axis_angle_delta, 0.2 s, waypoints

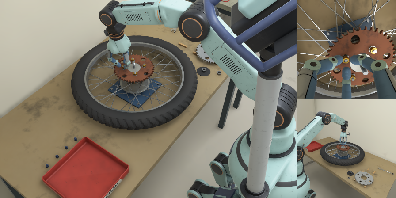R 581 88 158, -6 -8 -100, -67 -73 10, 19, tips 0 -17 147, 15 9 147, -15 9 147. Base. Camera -168 777 1083, 44 -49 -75, -76 -66 -1

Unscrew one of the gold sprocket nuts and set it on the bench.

position: 0.0 0.0 -0.2; rotation: -0.06 -0.08 -0.99 21.6; gripper: 1.9; thumb: 0.0 0.0 0.0; index: 0.0 -0.1 0.0; middle: 0.0 0.0 0.0
base: 0.0 0.0 0.0
